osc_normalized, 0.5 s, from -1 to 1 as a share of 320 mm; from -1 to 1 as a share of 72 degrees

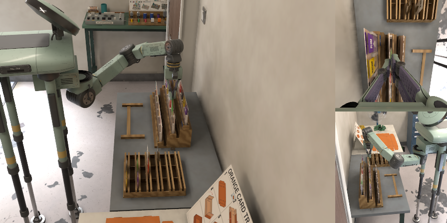R 667 -137 245, -2 -16 -99, -99 17 0, 4. Base. Camera 222 -1566 1108, 24 81 -54, 97 -26 4

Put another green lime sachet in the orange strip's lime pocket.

[0.030, 0.106, -0.060, 0.001, 0.001, 0.000, 1.00, 0.000, 0.000, 0.000]
